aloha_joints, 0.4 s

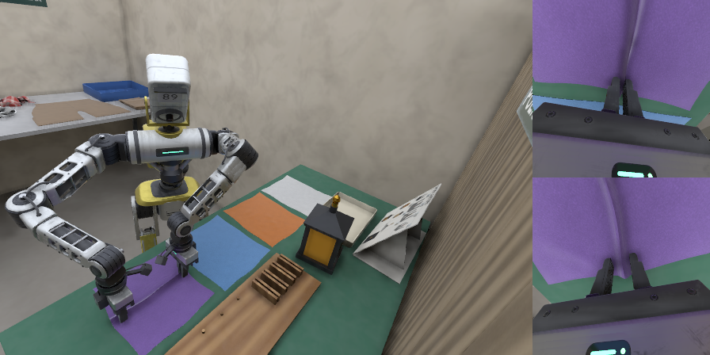R joints 76 40 -86 83 -100 84 -72, 506 -220 838, 0 0 -100, 91 41 0, 27. L joints 108 -4 -131 85 -63 53 7, 421 -30 838, 0 1 -100, -91 -41 0, 7. Torso joints 383. Base. Camera 1056 -127 1596, -75 43 -50, 43 89 13
[1.881, -0.070, -2.287, 1.483, -1.103, 0.919, 0.127, 0.07, 1.332, 0.700, -1.507, 1.441, -1.740, 1.459, -1.248, 0.24, 0.383, 0.000, 0.000, 0.000]

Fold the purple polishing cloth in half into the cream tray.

[1.876, -0.067, -2.291, 1.486, -1.107, 0.910, 0.127, 0.04, 1.324, 0.701, -1.506, 1.436, -1.738, 1.448, -1.255, 0.21, 0.383, 0.000, 0.000, 0.000]
